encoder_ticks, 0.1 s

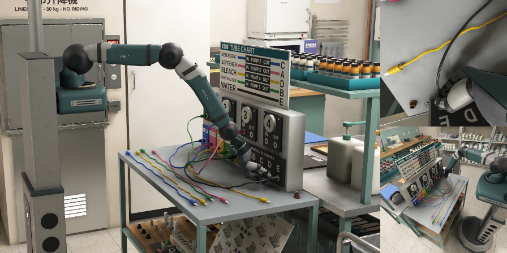R joints 25 82 67 -3 -147, 688 -329 51, 65 -67 -37, 0 48 -88, 6, tips 15 32 124, 15 61 125, 6 44 74. Torso joints 880. Camera -388 -2023 707, 40 89 -22, 91 -41 0
2334,2977,2808,2011,377,6,15,32,124,15,61,125,6,44,74,880

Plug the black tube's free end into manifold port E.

2334,2978,2807,2011,378,1,15,35,124,16,56,125,6,44,75,880
